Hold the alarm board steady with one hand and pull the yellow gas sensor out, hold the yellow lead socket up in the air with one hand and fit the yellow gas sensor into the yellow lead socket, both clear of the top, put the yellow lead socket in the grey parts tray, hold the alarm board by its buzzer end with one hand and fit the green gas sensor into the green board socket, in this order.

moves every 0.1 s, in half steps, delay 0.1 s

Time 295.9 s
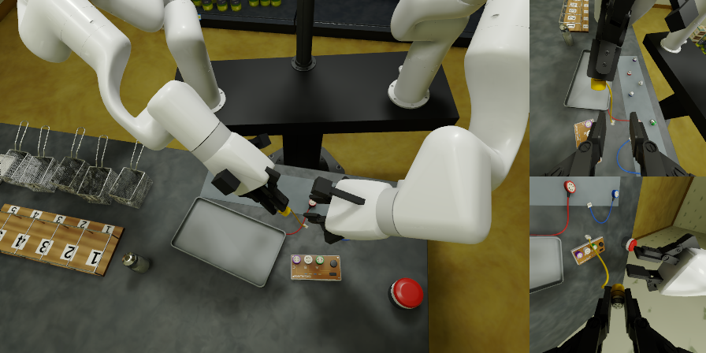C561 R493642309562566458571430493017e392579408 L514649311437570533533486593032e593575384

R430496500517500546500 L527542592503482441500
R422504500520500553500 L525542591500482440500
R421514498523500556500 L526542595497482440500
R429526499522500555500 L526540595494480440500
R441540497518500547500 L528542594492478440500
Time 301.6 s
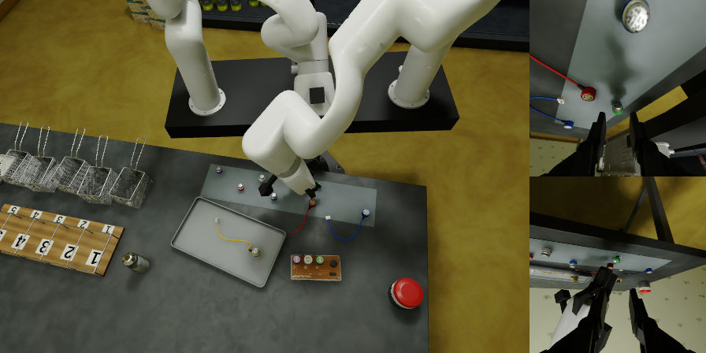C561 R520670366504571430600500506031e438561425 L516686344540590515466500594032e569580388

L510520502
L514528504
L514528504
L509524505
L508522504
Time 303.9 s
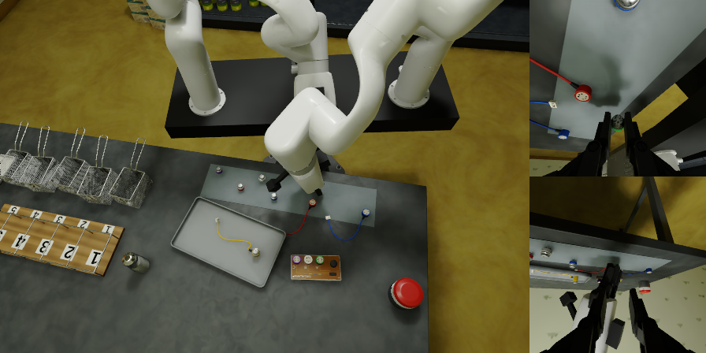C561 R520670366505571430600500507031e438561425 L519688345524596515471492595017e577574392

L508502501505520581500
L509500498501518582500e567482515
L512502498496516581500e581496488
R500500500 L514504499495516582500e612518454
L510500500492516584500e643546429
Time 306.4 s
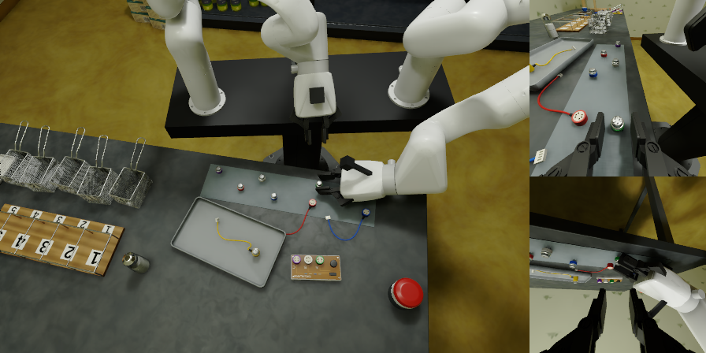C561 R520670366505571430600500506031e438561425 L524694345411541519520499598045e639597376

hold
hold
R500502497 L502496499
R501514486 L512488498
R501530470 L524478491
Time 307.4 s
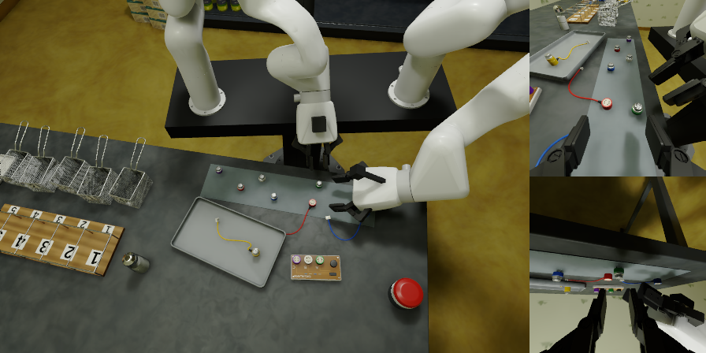C561 R521684353504571430600500506031e456564424 L530688333416551516517498599072e634588381

L507500386496492467500
L504500382495490465500
L502500387495490468500
R501500502 L505500390493490469500
L504500404493490472500
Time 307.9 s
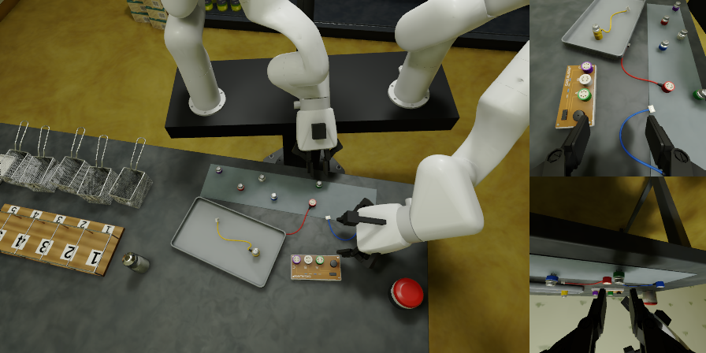C561 R521685351504571430600500506031e460565424 L532688303432573508509498600072e616585375

L501500429495492478500
L502500452496494485500
L502502477
hold
L500502500
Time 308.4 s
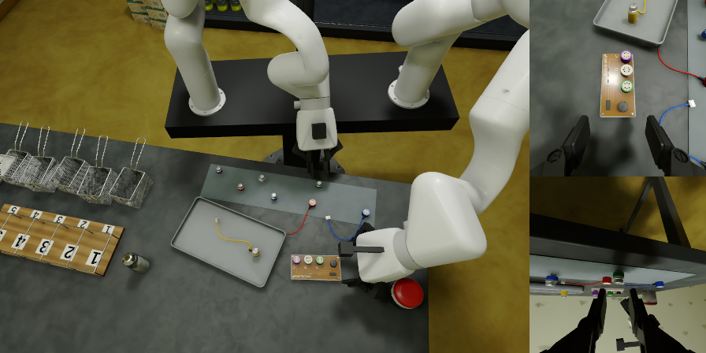C561 R521685351504571430600500506031e460565424 L532688289442582502504500600072e606587371

hold
hold
R501510492 L493512501502500499500
R502518480 L486522501
R501522476498500501500 L480528504
R501520479e534514500 L484524500
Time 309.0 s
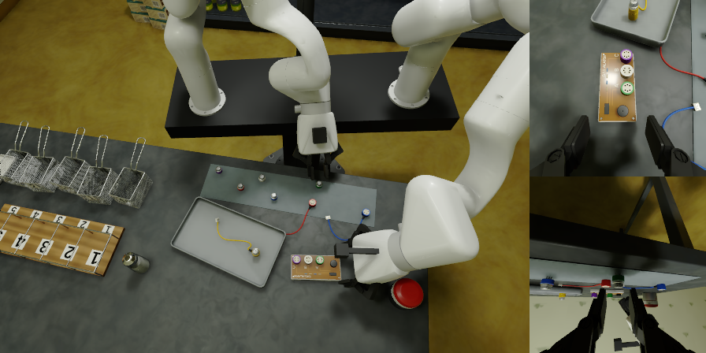C561 R522688349504571430600500506031e462566423 L530691290443582503504499600072e605588370

R502520483 L484520500
R499516483 L486518501
R501508489 L491510502
hold
hold
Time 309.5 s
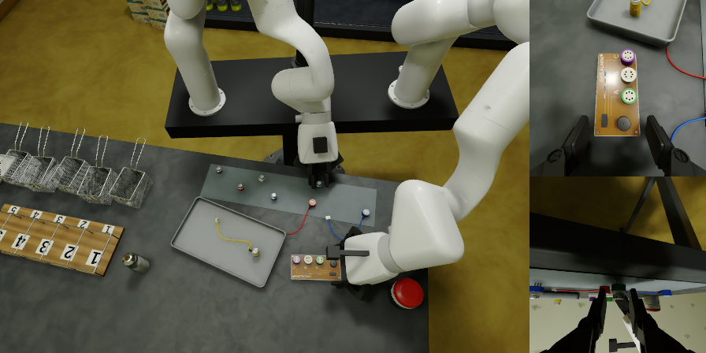C561 R522692345504570429600501506031e469569423 L527695290443582503504500600072e604591367

hold
R500500500500500500469 L500500500500500500460
L500500500500500500460
L500500500500500500460
L500500500500500500490
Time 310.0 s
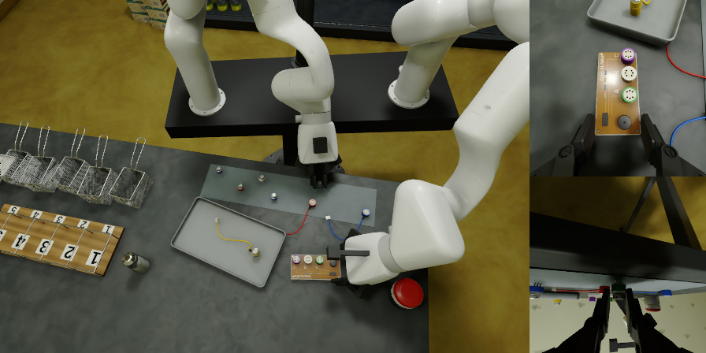C561 R522692345504570429600501507018e469570422 L528695290443582503504500600059e604591367

R500498500 L500500500500500500490
R500484500 L500500500500500500490
R499468496
R497458471500498500500
R493460444502494499500
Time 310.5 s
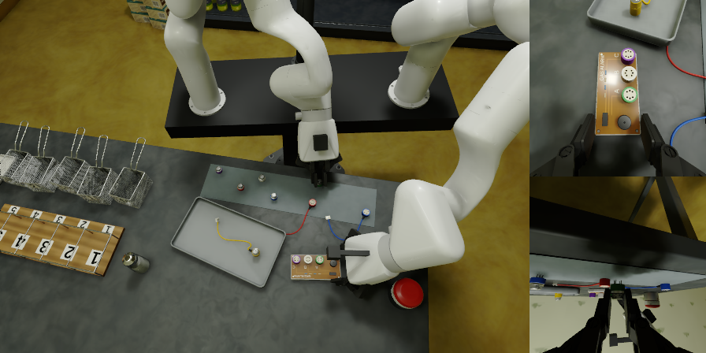C561 R522687344505570429600501507018e466568423 L528695290443582503504500600059e604591367

R489464411502490499500
R485472393502486499500
R486476382500484500500
R485476381500484500500e534528454
R487480384502484499500
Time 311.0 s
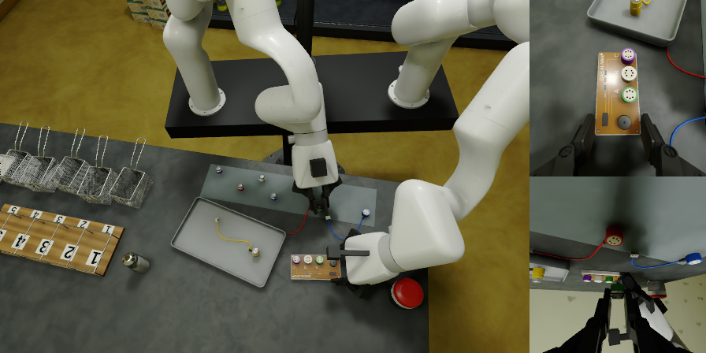C561 R519679319512571430599501517018e466569416 L528695290443582503504500600059e604591367

R488488391502486499500
R495504409500490500500
R501520432499494498500
R507526455499496498500
R505524468
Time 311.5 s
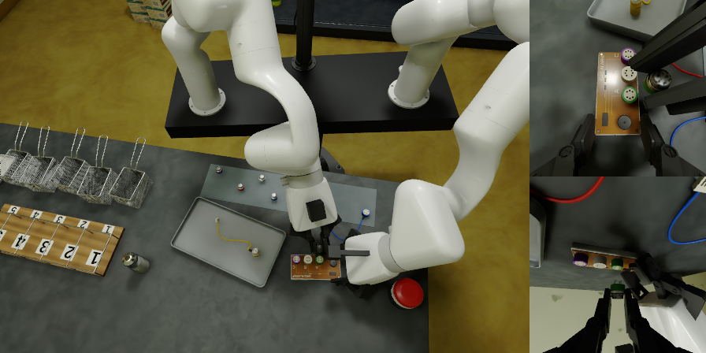C561 R517680296518571432597500526018e472578400 L528695290443582503504500600059e604591367

R505516488
hold
hold
R499500498
hold
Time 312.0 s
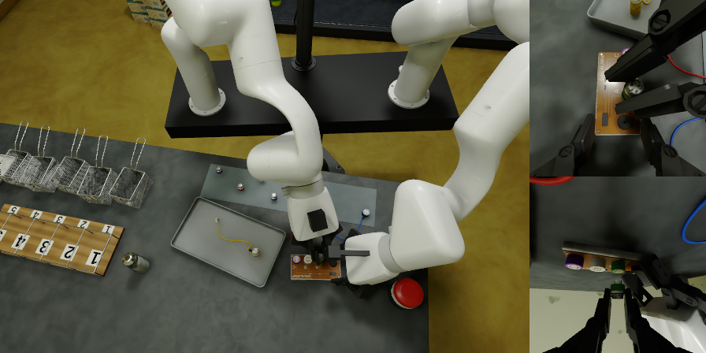C561 R518682293519570432596500526018e472581396 L528695290443582503504500600059e604591367

R500500500
hold
hold
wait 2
R500508500500506503500
R502512499500508503500
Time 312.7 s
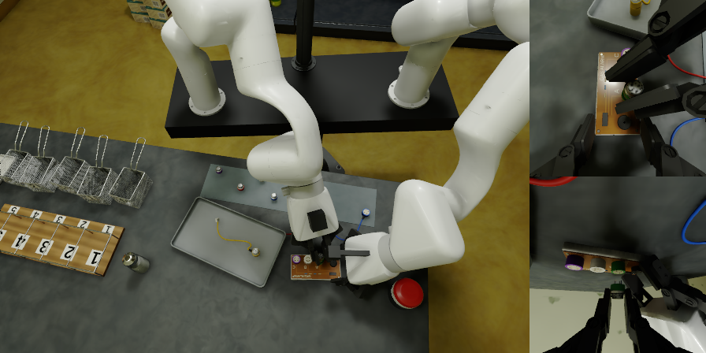C561 R518682293519571432597500526018e472581396 L528695290443582503504500600059e604591367

R504512502498506501500 L500502500
R499504498 L500504500
R498506501
R503508503501500502500
R501508502501500502500
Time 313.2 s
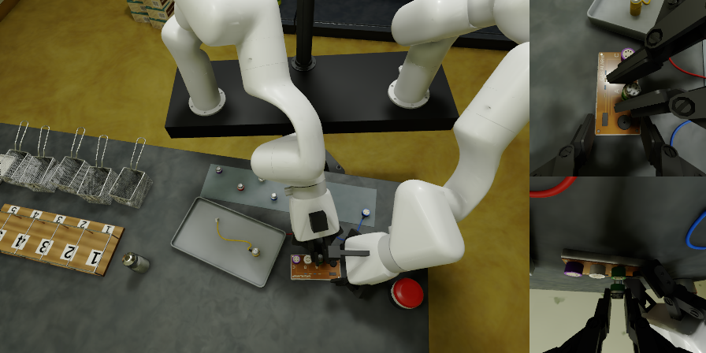C561 R518685293515570430598501522018e475583397 L528695290443582503504500600059e604591367

R500510503
R497514505
R497518505504500502500
R495522507
R496524508
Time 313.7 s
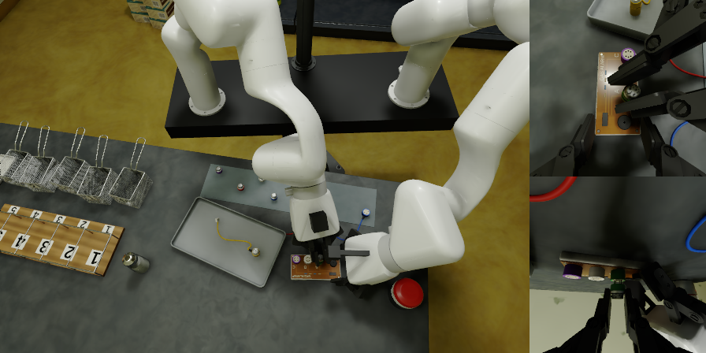C561 R518686293514570430598502522018e476583397 L528695290443582503504500600059e604591367

R495530509
R493534511505500503500
R493538511
R492540512
hold
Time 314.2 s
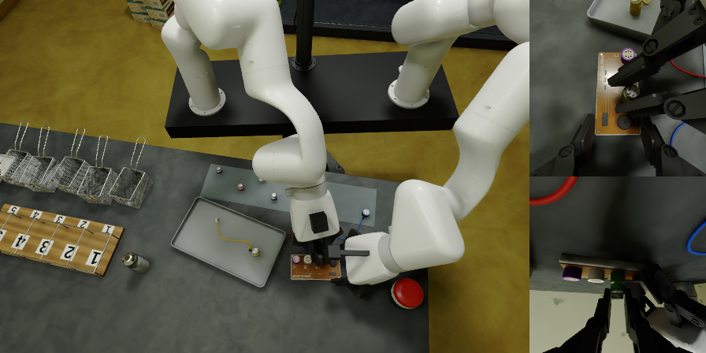C561 R518686293514570430598502522018e476583396 L528695290443582503504500600059e604591367

hold
hold
R495524509
R497518505504500502500
R498510504501500502500e508506501
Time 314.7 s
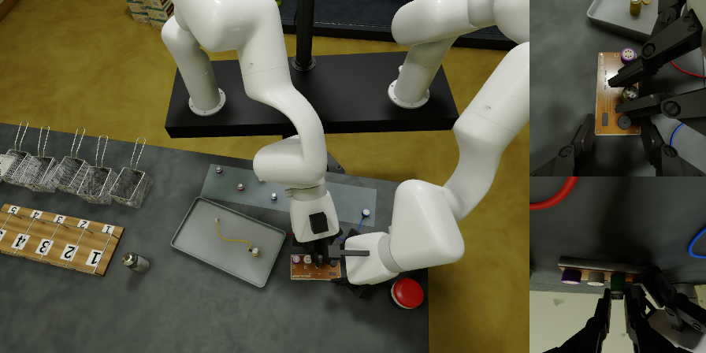C561 R518687293514570430598502522018e476584396 L528695290443582503504500600059e604591367

R500502500500500500500
R502498499 L501506502
R502496499 L501508502500500497500
hold
hold
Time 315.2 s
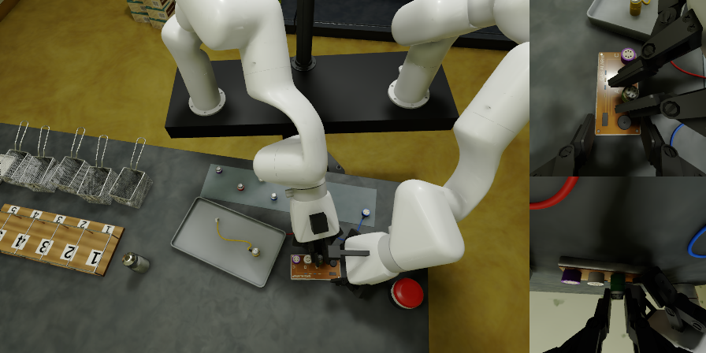C561 R518687293514571431598502522018e477584396 L528695290443582503504500600059e604591367

R502496499497500500513 L503508503500500500513
hold
hold
hold
R500498503 L503498497
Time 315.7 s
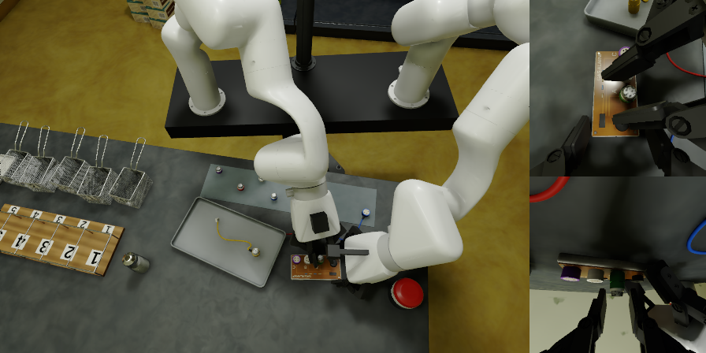C561 R518686293514570430598502522031e476584396 L528696290443582503504500600072e604592367

R496484511 L509482498
R493468524 L517462496
R485446538 L530436489
R475430549e478452567 L540424483
R462414555e458442581 L555412473
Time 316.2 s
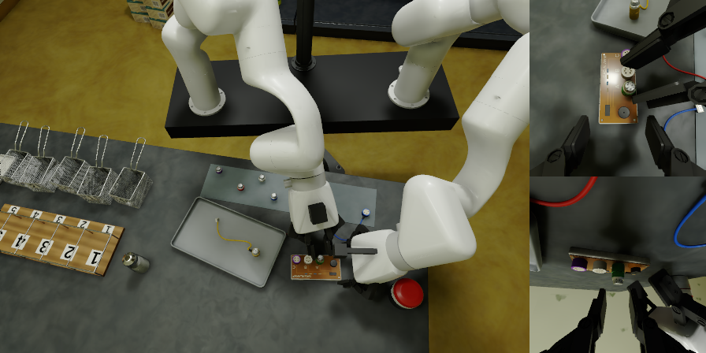C561 R517680298515570430598502522031e474579402 L531689289443582502504500600072e605588370

R460412556 L561406468
R460430546 L554424474
R473456533 L538448479
R491480520 L516476492
R499490506500500500500
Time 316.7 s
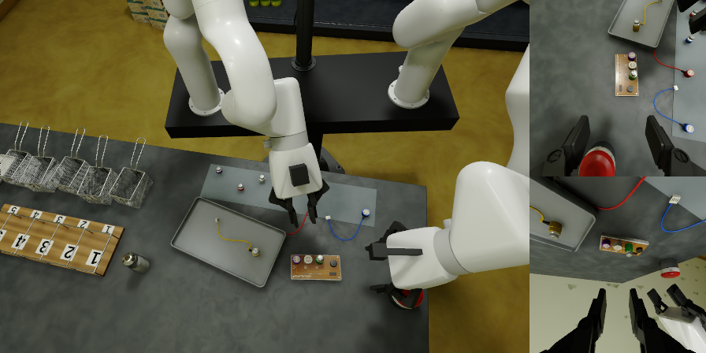C561 R508662310515570430598502522031e456565417 L544670283443582502504500600072e609582376

R500500500
hold
L500500500
hold
R500500500
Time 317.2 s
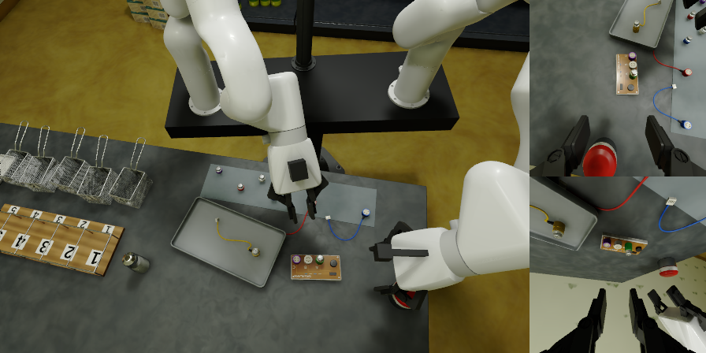C561 R508660311515570430598502522031e453564418 L545668282443582503504500600072e609582376

hold
hold
hold
hold
hold
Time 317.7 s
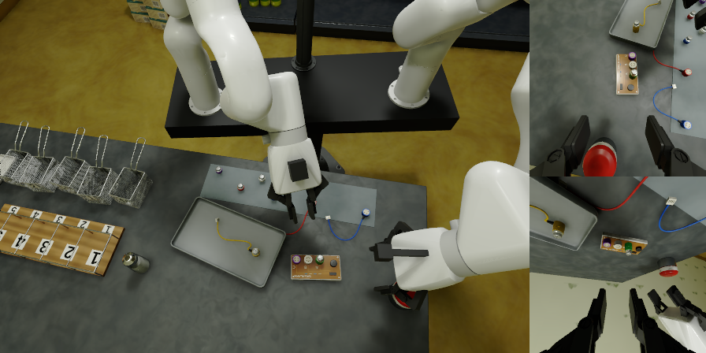C561 R508660311515570430598502522031e453564418 L545668282443582503504500600072e609582376

done
